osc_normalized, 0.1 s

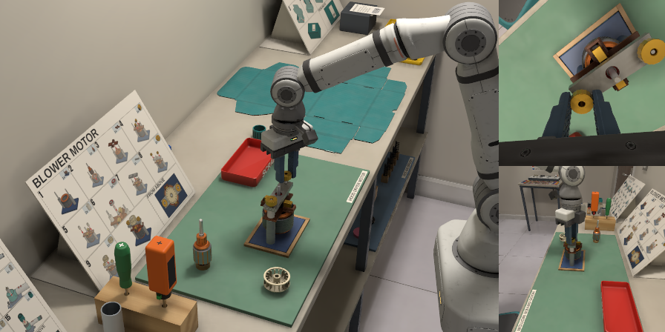R 537 -4 148, 0 0 -100, 72 69 0, 24. Camera 421 1345 1067, 12 -82 -55, -99 -14 0

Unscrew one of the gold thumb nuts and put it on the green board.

[0.004, -0.006, 0.061, 0.000, 0.000, -0.055, 1.00]
